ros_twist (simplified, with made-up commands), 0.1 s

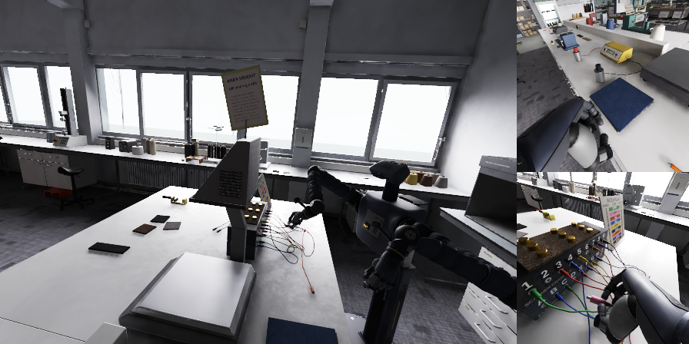R 557 -114 179, 47 -3 -88, -15 -99 -4, 2, tips 18 34 106, 19 56 108, 7 45 63, -10 43 56, -22 42 51. L 457 362 221, 30 -37 -88, -63 -77 10, 7, tips 17 -31 106, 18 -63 108, 6 -43 74, -10 -40 66, -21 -39 60. Base. Camera 1003 898 761, -23 -94 -25, -97 22 7

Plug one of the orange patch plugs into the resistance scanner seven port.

right_twist: {linear: {x: 0.157, y: -0.028, z: -0.157}, angular: {x: 0.09, y: 0.09, z: -0.78}}
right_gripper: {position: 0.000}
right_thumb: {thumb_x: 0.008, thumb_y: 0.010, thumb_z: -0.010}
right_index: {index_x: 0.000, index_y: -0.010, index_z: -0.010}
right_middle: {middle_x: 0.000, middle_y: 0.000, middle_z: 0.000}
right_ring: {ring_x: 0.000, ring_y: 0.000, ring_z: 0.000}
right_little: {little_x: 0.000, little_y: 0.000, little_z: 0.000}
left_twist: {linear: {x: 0.000, y: 0.000, z: 0.000}, angular: {x: 0.00, y: 0.00, z: 0.00}}
left_gripper: {position: 0.007}
left_thumb: {thumb_x: 0.000, thumb_y: 0.000, thumb_z: 0.000}
left_index: {index_x: 0.000, index_y: 0.000, index_z: 0.000}
left_middle: {middle_x: 0.000, middle_y: 0.000, middle_z: 0.000}
left_ring: {ring_x: 0.000, ring_y: 0.000, ring_z: 0.000}
left_little: {little_x: 0.000, little_y: 0.000, little_z: 0.000}
cmd_vel: {linear: {x: 0.000, y: 0.000}, angular: {z: 0.00}}
